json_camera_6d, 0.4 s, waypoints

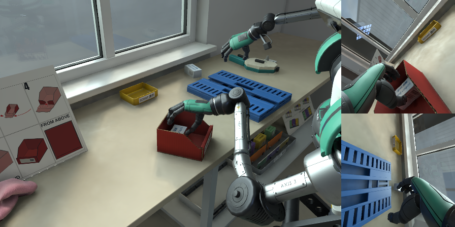R 292 -251 1321, 2 49 87, -100 4 0, 71, tips 15 4 124, 21 90 125, 4 90 125, -12 90 122, -27 92 108. L 33 42 993, -51 77 38, 81 58 -10, 52, tips 15 -13 125, 21 -81 126, 4 -81 125, -13 -81 122, -27 -82 110. Base. Camera 1410, 0 -86 -51
{"right": {"position": [0.292, -0.251, 1.321], "rotation": [0.034, 0.871, -0.491, -0.999, 0.042, 0.005], "gripper": 0.071, "thumb": [0.015, 0.004, 0.124], "index": [0.021, 0.090, 0.125], "middle": [0.004, 0.090, 0.125], "ring": [-0.012, 0.090, 0.122], "little": [-0.027, 0.092, 0.108]}, "left": {"position": [0.033, 0.042, 0.993], "rotation": [0.301, -0.258, 0.918, 0.806, 0.584, -0.100], "gripper": 0.052, "thumb": [0.015, -0.013, 0.125], "index": [0.021, -0.081, 0.126], "middle": [0.004, -0.081, 0.125], "ring": [-0.013, -0.081, 0.122], "little": [-0.027, -0.082, 0.110]}, "base": [0.000, 0.000, 0.000]}

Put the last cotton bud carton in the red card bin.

{"right": {"position": [0.292, -0.252, 1.320], "rotation": [0.034, 0.871, -0.490, -0.999, 0.042, 0.005], "gripper": 0.071, "thumb": [0.015, 0.004, 0.124], "index": [0.021, 0.090, 0.125], "middle": [0.004, 0.090, 0.125], "ring": [-0.012, 0.090, 0.122], "little": [-0.027, 0.092, 0.108]}, "left": {"position": [0.047, -0.003, 0.961], "rotation": [0.294, -0.259, 0.920, 0.809, 0.581, -0.095], "gripper": 0.054, "thumb": [0.015, -0.012, 0.125], "index": [0.021, -0.081, 0.126], "middle": [0.004, -0.082, 0.125], "ring": [-0.013, -0.082, 0.122], "little": [-0.027, -0.082, 0.110]}, "base": [0.000, 0.000, 0.000]}
